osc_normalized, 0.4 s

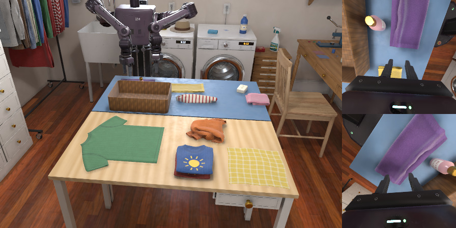R 465 11 86, 0 0 -100, 66 75 0, 53. L 466 217 120, 1 0 -100, -100 -4 -1, 34. Base. Camera 2287 490 870, -85 -8 -51, -10 100 0

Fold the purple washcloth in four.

[-0.035, 0.093, 0.000, 0.000, -0.001, 0.347, -0.01, -0.018, 0.099, 0.065, -0.003, 0.000, -0.015, 0.39, 0.000, 0.000, 0.000]
